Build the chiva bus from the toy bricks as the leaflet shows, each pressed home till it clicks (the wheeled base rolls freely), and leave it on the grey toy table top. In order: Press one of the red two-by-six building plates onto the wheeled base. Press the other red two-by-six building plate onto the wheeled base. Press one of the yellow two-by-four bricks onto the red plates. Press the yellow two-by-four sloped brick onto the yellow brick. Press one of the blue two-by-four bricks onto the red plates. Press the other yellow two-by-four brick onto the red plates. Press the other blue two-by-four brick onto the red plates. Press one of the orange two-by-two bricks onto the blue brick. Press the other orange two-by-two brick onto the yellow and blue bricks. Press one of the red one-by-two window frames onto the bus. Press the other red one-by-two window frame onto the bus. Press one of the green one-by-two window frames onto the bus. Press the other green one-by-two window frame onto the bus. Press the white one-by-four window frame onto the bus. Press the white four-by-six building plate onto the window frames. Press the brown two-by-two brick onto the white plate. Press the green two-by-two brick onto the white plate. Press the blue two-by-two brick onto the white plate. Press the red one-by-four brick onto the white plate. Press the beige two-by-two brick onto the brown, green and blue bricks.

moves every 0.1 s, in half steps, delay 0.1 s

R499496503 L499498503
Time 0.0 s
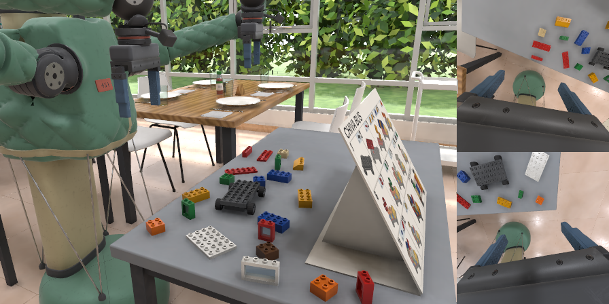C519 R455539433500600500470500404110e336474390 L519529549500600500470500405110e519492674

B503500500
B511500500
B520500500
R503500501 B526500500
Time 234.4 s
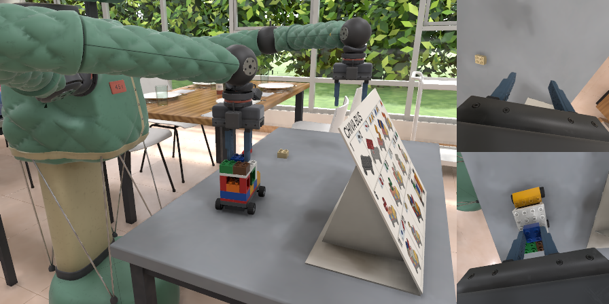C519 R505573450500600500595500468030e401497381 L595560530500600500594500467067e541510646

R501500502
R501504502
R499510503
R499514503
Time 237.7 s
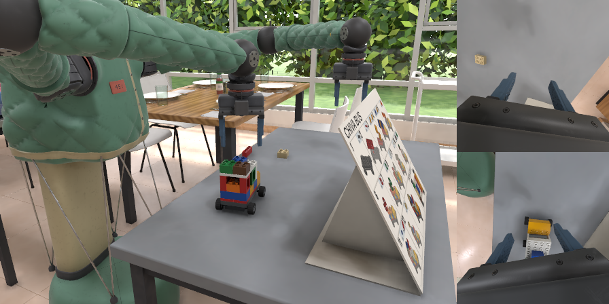C519 R508572473500600499600500505082e417491387 L595560530500600500594500467067e541510646

R507516589502460499500e580500537
R508516591502460499500e584504541
R507518589500462500500e581504540
R506520592500460500500e584504546
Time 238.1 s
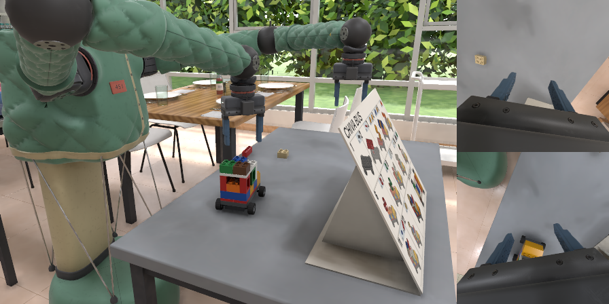C519 R509575492500600500594500533082e432489394 L595560531500600500594500467067e541510646

R507522589500460500500
R506520587502460499500
R507520589502460499500
R505522585500462500500e577514555
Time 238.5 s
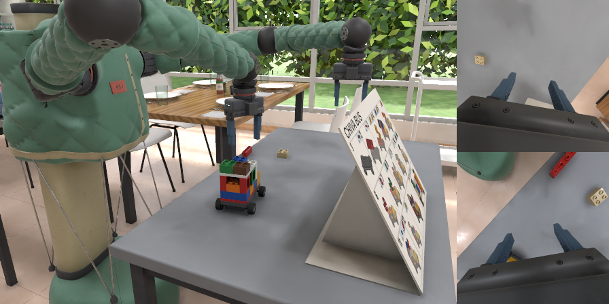C519 R511580510500600500581500559082e449490404 L595560531500600500594500467067e541510646

R506526587500460500500e578512562
R506526587500460500500e576520562
R506530587502460499500e574530563
R507528580501462497500
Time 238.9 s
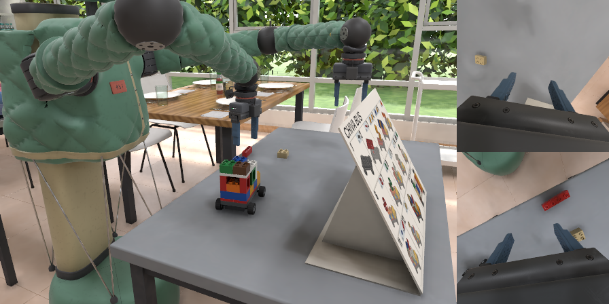C519 R513586528499600499561501579082e464491417 L595560531500600500594500467067e541510646

R505528570501466497500
R502522558500472500500
R501518541500480500500
R500512529500486500500
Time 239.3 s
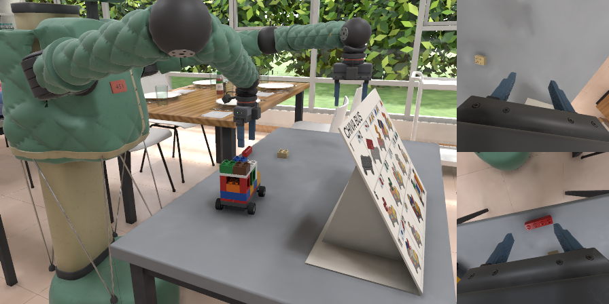C519 R514592542500600500541501591082e476495428 L595560531500600500594500467067e541510646

R498506516502492499500
hold
hold
R497498499500500500500
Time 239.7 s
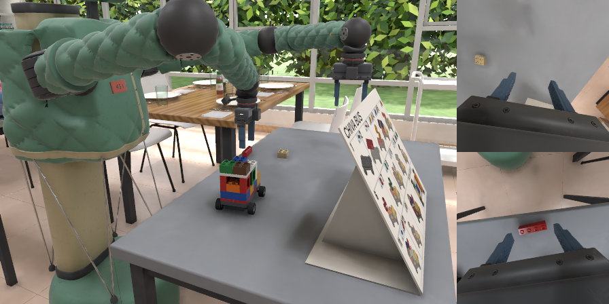C519 R514594545500600500537500593082e479497431 L595560531500600500594500467067e541510646

hold
hold
hold
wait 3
R498498495
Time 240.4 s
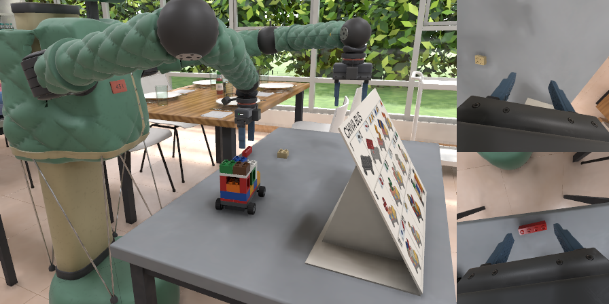C519 R514594545500600500537500593082e479497431 L595560531500600500594500467067e541510646

hold
hold
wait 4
R498502501
R500508500
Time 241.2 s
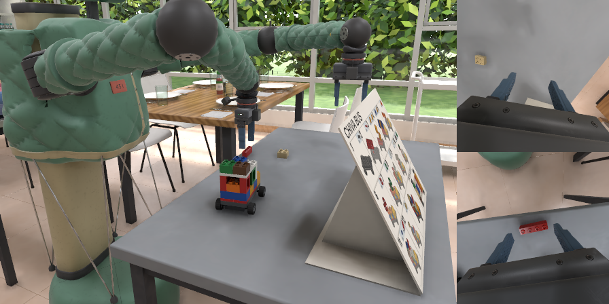C519 R514594544500600500537500593082e478497431 L595560531500600500594500467067e541510646

R500516500
R500522500
R498522501e509520505
R497518499e506514504
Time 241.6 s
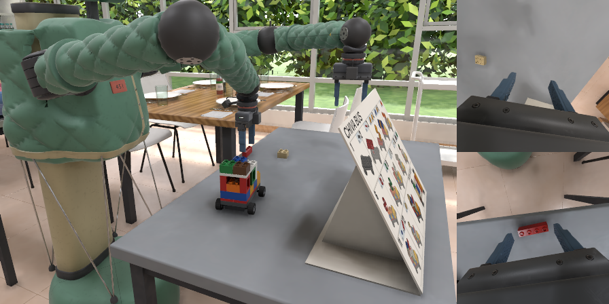C519 R514597544500600500537500593082e479500431 L595560531500600500594500467067e541510646

R497510499
R497506499
hold
hold
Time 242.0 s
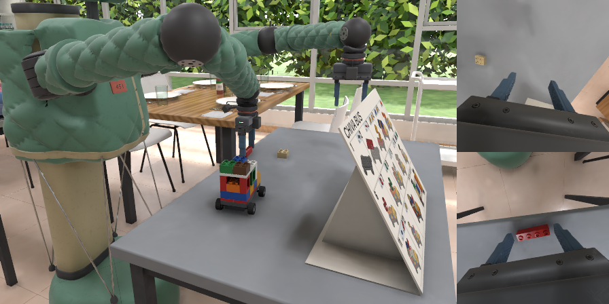C519 R514600544500600500537500593082e480500432 L595560531500600500594500467067e541510646

R498496501500500500470
hold
hold
R497498499
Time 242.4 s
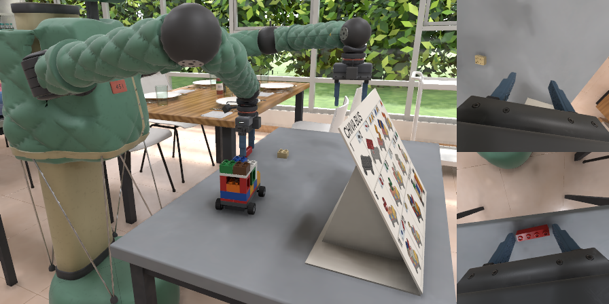C519 R514600544500600500537500593065e480501432 L595560531500600500594500467067e541510646

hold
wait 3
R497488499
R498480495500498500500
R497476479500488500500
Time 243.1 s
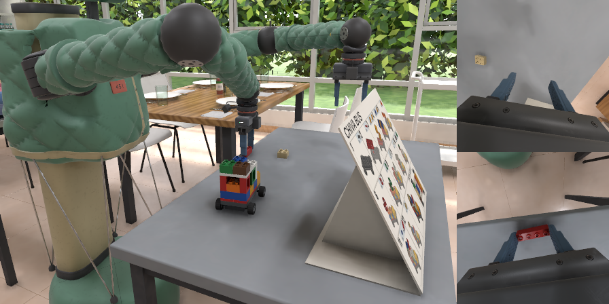C519 R514600544500600500537500593062e480500432 L595560531500600500594500467067e541510646

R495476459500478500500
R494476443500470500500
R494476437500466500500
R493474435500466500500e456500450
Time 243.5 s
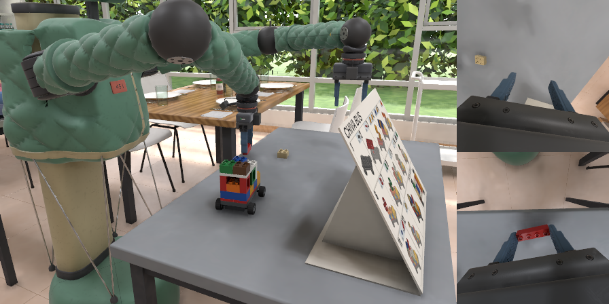C519 R514596537500600500524500597063e474498425 L595560531500600500594500467067e541510646

R494472433500464500500e450496448
R494472428500462500500e448500447
R494472428500460500500e446502447
R493472431500462500500e448504451
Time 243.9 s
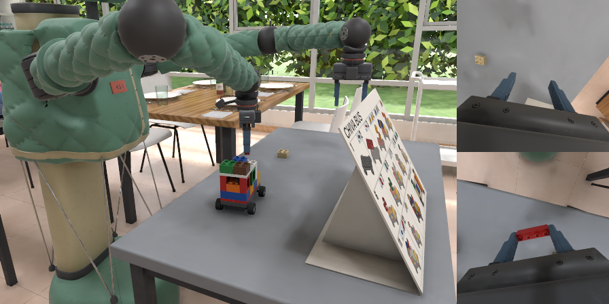C519 R513591523500600500498500600062e463497414 L595560531500600500594500467067e541510646

R493474431500462500500e447504454
R492472429500462500500
R493472431500462500500
R493472431500462500500
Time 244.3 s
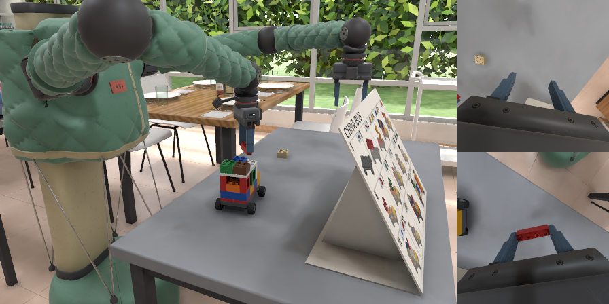C519 R512585508500600500470500595062e451496404 L595560531500600500594500467067e541510646

R495472430500460500500
R493474431497462499500e448504466
R493472431497462499500e447500469
R494472433500462500500
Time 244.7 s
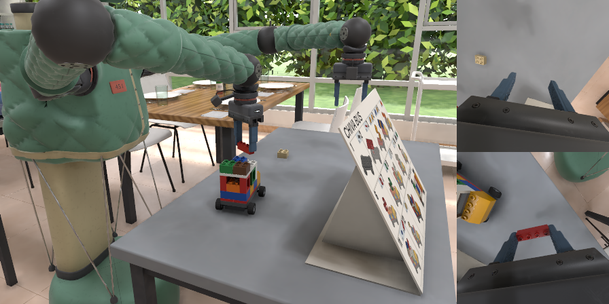C519 R511580494500600500445500584062e438497395 L595560531500600500594500467067e541510646

R494472433500462500500
R495472430500460500500
R496474432498462501500
R495478430498462501500e456508480
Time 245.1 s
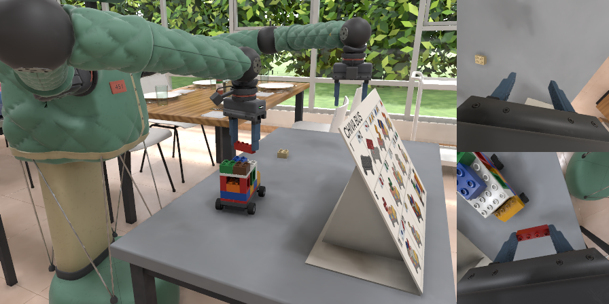C519 R510575479500600500424500565062e425498388 L595560530500600500594500467067e541510646

R494482433498462501500e456508480
R493484440500466500500e462512484
R495490450500472500500
R497496464500480500500
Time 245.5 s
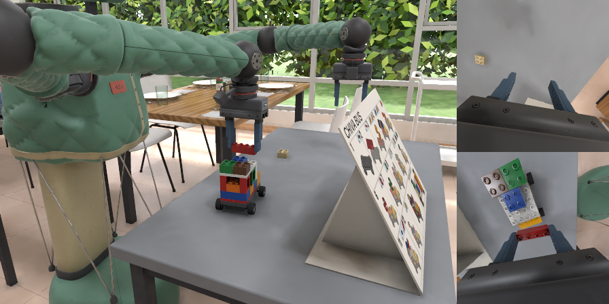C519 R509572465500600500410500543062e414499383 L595560531500600500594500467067e541510646

R498498475498486501500
R497498488498492501500
hold
hold
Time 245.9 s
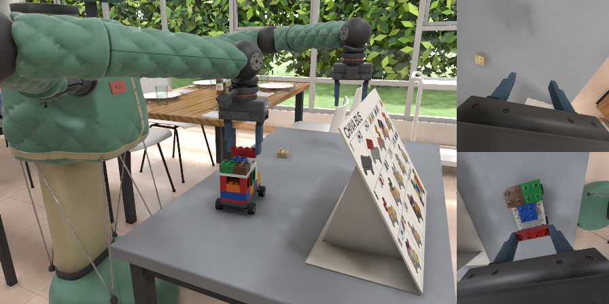C519 R509571459500600500405500533062e410501382 L595560530500600500594500467067e541510646

hold
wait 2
R500496504
hold
R500496504
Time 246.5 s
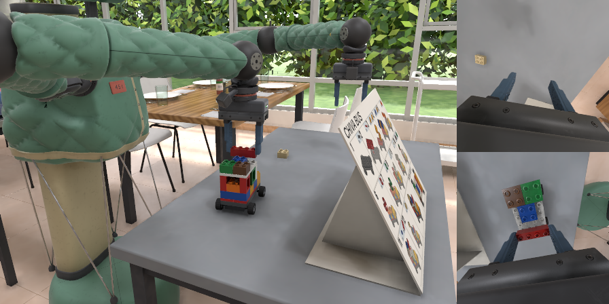C519 R509571459500600500405500533062e410501382 L595560530500600500594500467067e541510646

hold
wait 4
R499500503
R499504503
R499506503
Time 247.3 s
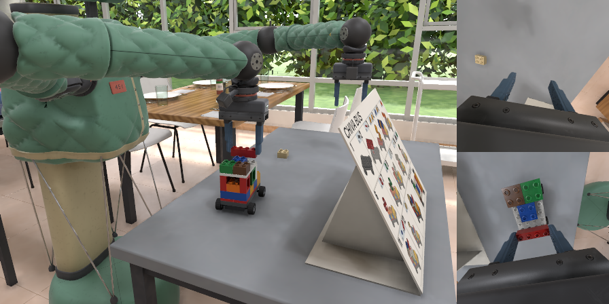C519 R509572459500600500405500533062e410501382 L595560530500600500594500467067e541510646

R498506501
R498506501
R499504503
R499500503
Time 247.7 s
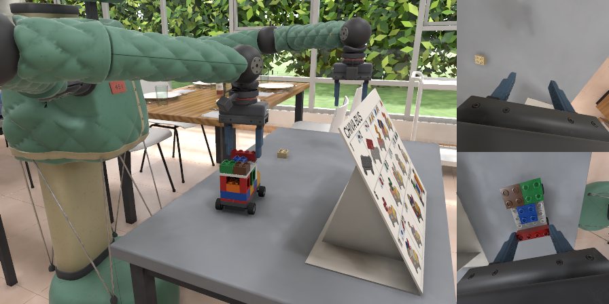C519 R509574459500600500405500533062e410502382 L595560530500600500594500467067e541510646

R501500502
R501504502
R499510503
R498514501
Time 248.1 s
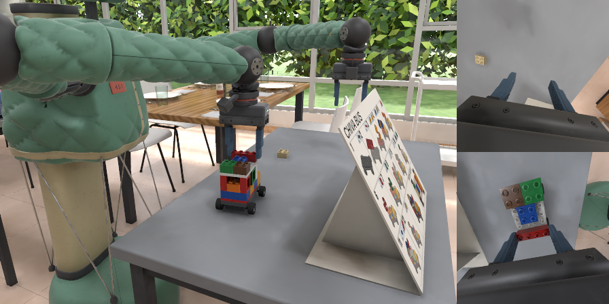C519 R509574459499600500405499533062e410502382 L595559531500600500594500467067e541510646

R498516501
hold
R498512501500500500500
R498510501
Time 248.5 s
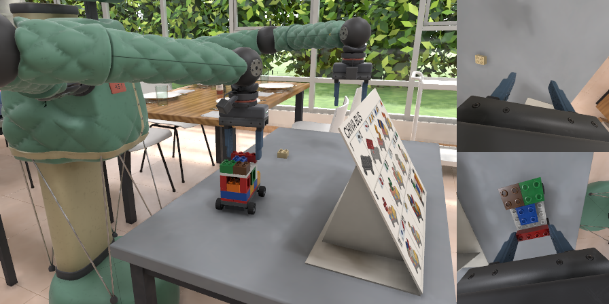C519 R509575459500600500405500533062e410503382 L595560531500600500594500467067e541510646

R498506501
R499504503
R499500503
hold
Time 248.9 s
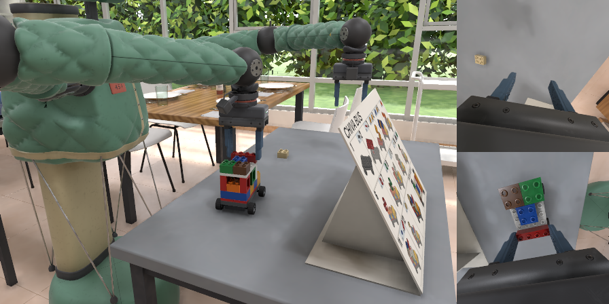C519 R509575459500600500405500533062e410503382 L595560530500600500594500467067e541510645

hold
hold
hold
R498500501500500500512
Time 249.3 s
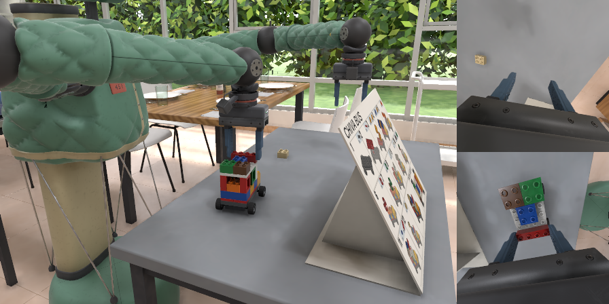C519 R509575459500600500405500533062e410503382 L595560530500600500594500467067e541510646

hold
hold
R499498503
hold
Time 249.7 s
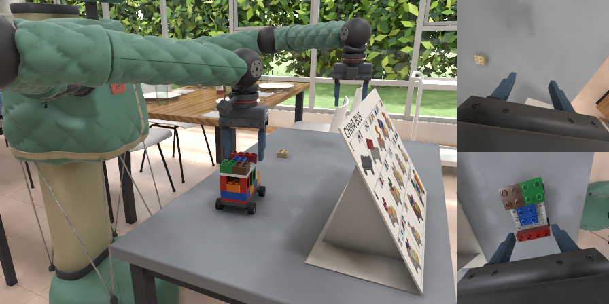C519 R509575459500600500405500533074e410503382 L595560530500600500594500467067e541510646

hold
R499488503e511494504
R499478503e511490506
R499466503e505492502
R501462506500500500476e511490506
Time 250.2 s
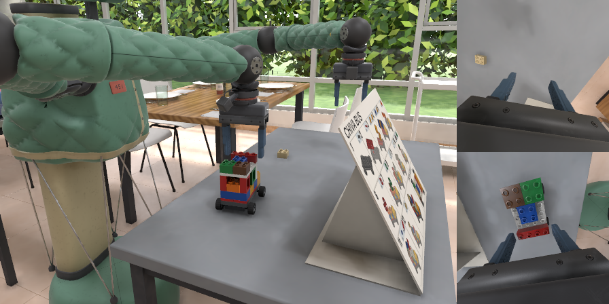C519 R509573459500600500405500533074e410502382 L595560530500600500594500467067e541510646

R512476532e540488515
R525492561e571486527
R535506583e590488534
R538510590e598492542
